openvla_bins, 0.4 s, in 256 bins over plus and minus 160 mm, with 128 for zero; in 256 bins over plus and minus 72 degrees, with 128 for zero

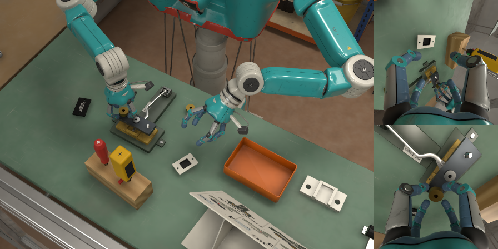R -192 -44 1273, 1 54 84, -64 65 -41, 40, tips 0 -27 123, 26 0 123, 0 26 123, -27 0 123. L 31 20 1186, -62 65 44, 11 62 -78, 75, tips 0 44 123, 44 0 123, 0 -44 123, -44 0 123. Base. Camera 1130, -2 -54 -84

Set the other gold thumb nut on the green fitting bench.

128 128 128 129 175 200 81 128 128 128 128 128 128 128 128 128 128 128 128 128 128 128 128 128 128 152 128 128 128 128 128 128 128 128 128 128 128 128 128 128 128
